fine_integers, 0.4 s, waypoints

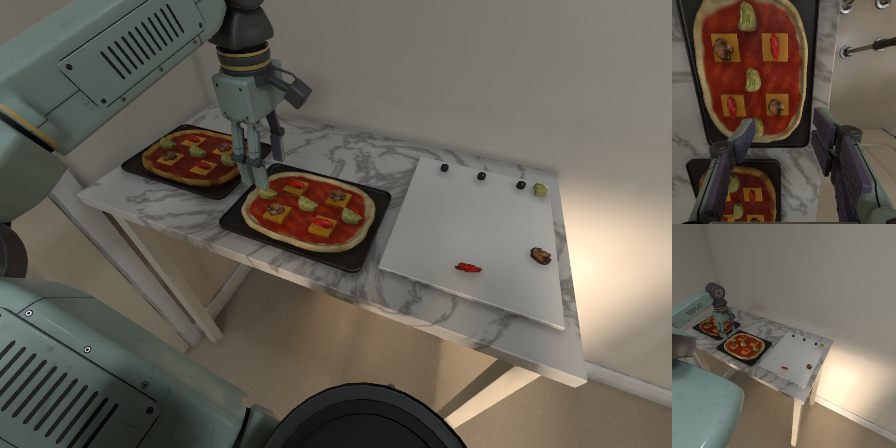R 602 219 148, 0 0 -100, -99 17 0, 61. Base. Head 13 47. Camera 233 18 437, 66 15 -73, 23 -97 0
60168,21944,14786,-20218,24016,-24,6114,0,0,0,2279,8218

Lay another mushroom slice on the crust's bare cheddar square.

58754,21090,18264,-20245,24037,0,6117,-11,15,-1,2273,8215
